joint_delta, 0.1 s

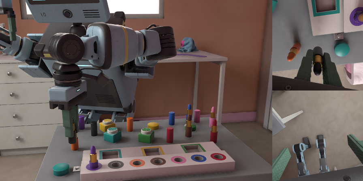R joints 163 34 -78 96 -57 115 -108, 455 -166 302, 0 0 -100, 0 -100 0, 110. L joints 146 26 -102 70 -74 90 -47, 653 183 81, 0 0 -100, 100 0 0, 18. Torso joints 187. Base. Camera 1234 485 346, -94 -22 -25, -22 98 -1

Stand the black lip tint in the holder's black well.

L505521504432494531415482 B500500500
